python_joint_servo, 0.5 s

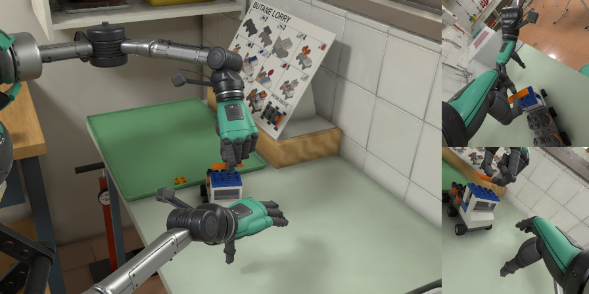R joints 65 55 -73 106 -127 28 -153, 567 -95 64, 26 29 -92, 77 52 38, 96, tips 15 -12 123, 21 106 124, 4 106 125, -13 107 122, -28 104 102. L joints 93 33 -83 78 112 -67 -45, 545 38 143, 0 0 -100, -7 100 0, 4, tips 18 -33 107, 19 -59 108, 6 -45 62, -10 -42 56, -22 -42 51. Torso joints 266. Base. Camera 391 -802 674, 14 86 -49, 99 -16 1
right.servo_j([1.138, 0.959, -1.278, 1.843, -2.222, 0.495, -2.669])
right.gripper.move(0.096)
right.move_thumb(0.015, -0.012, 0.123)
right.move_index(0.021, 0.106, 0.124)
right.move_middle(0.004, 0.106, 0.125)
right.move_ring(-0.013, 0.107, 0.122)
right.move_little(-0.028, 0.104, 0.102)
left.servo_j([1.620, 0.572, -1.457, 1.362, 1.956, -1.164, -0.788])
left.gripper.move(0.004)
left.move_thumb(0.018, -0.033, 0.107)
left.move_index(0.019, -0.059, 0.108)
left.move_middle(0.006, -0.045, 0.062)
left.move_ring(-0.010, -0.042, 0.056)
left.move_little(-0.022, -0.042, 0.051)
torso.move(0.266)
base.move(0.000, 0.000, 0.000)

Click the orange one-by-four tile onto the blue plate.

right.servo_j([1.137, 0.959, -1.279, 1.842, -2.220, 0.492, -2.672])
left.servo_j([1.600, 0.507, -1.477, 1.300, 1.988, -1.177, -0.900])
left.gripper.move(0.000)
left.move_thumb(0.018, -0.037, 0.104)
left.move_index(0.020, -0.054, 0.106)
left.move_middle(0.006, -0.045, 0.063)
left.move_ring(-0.010, -0.043, 0.056)
left.move_little(-0.021, -0.041, 0.051)
